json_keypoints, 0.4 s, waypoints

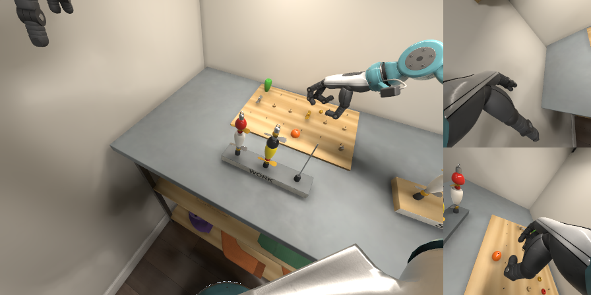R 469 -432 972, 3 22 -97, 94 31 10, 22, tips 16 21 107, 17 73 108, 6 43 74. L 500 92 1245, 3 14 -99, -100 6 -2, 96, tips 15 12 123, 21 -106 124, 4 -106 125. Base. Head -19 50. Camera 152 -25 1327, 60 -21 -77, -33 -95 0
{"right": {"points": [465.4, -459.1, 1089.2, 449.1, -438.9, 970.2, 488.6, -425.8, 974.3], "thumb": [16.4, 21.3, 106.5], "index": [16.5, 72.8, 107.7], "middle": [6.5, 43.5, 73.9]}, "left": {"points": [496.3, 75.3, 1364.1, 442.3, 95.2, 1243.9, 558.1, 88.5, 1246.7], "thumb": [15.2, 12.0, 123.1], "index": [21.2, -105.7, 124.2], "middle": [4.1, -106.2, 125.3]}, "base": [0.0, 0.0, 0.000], "head": [-0.333, 0.880]}

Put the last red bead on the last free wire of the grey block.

{"right": {"points": [485.0, -600.8, 1024.2, 477.4, -554.8, 911.7, 519.1, -561.3, 914.1], "thumb": [16.3, 21.3, 106.4], "index": [16.4, 72.8, 107.6], "middle": [6.5, 43.5, 74.1]}, "left": {"points": [496.4, 75.2, 1364.0, 442.4, 95.1, 1243.8, 558.2, 88.5, 1246.6]}, "base": [-0.1, 0.0, 0.000], "head": [-0.330, 0.880]}
